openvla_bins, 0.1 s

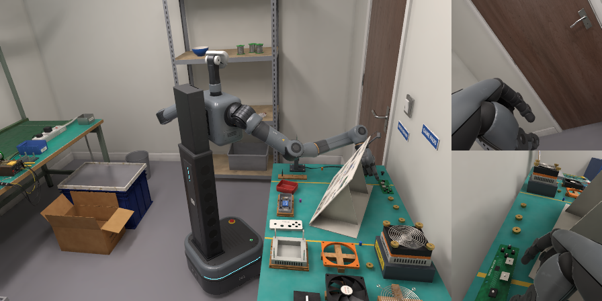R 737 119 1598, 48 83 29, -35 49 -80, 31, tips 17 14 123, 26 79 125, 6 44 75, -13 40 67. L 82 -273 2251, 50 78 39, -85 53 2, 7, tips 16 -29 124, 25 -63 125, 6 -44 75, -13 -40 67. Base. Camera 910, -8 -90 -44

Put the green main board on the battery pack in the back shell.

128 128 127 128 128 128 83 128 128 128 128 128 128 128 128 128 128 128 128 128 128 128 128 128 128 20 128 128 128 128 128 128 128 128 128 128 128 128 128 128 128
